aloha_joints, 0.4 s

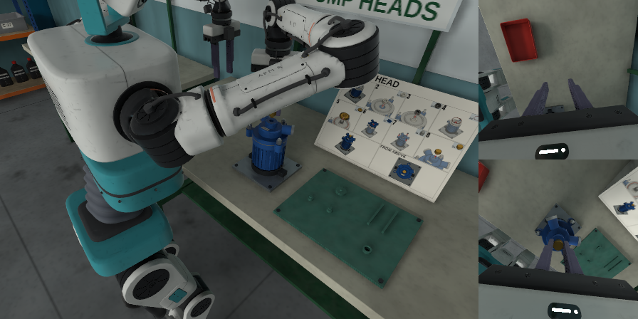R joints 112 28 -99 99 -71 89 -151, 439 -96 215, 0 0 -100, 64 -77 0, 25. L joints 118 40 -111 93 -69 87 -35, 488 216 219, 0 0 -100, 99 12 0, 52. Torso joints 374. Base. Camera -101 -614 625, 49 61 -63, 78 -62 1
[2.067, 0.700, -1.932, 1.614, -1.200, 1.527, -0.616, 0.41, 1.959, 0.486, -1.733, 1.722, -1.232, 1.547, -2.631, 0.19, 0.374, 0.000, 0.000, 0.000]

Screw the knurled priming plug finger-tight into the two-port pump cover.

[2.067, 0.700, -1.932, 1.614, -1.200, 1.527, -0.615, 0.41, 1.938, 0.492, -1.744, 1.738, -1.255, 1.525, -2.615, 0.00, 0.374, 0.000, 0.000, 0.000]
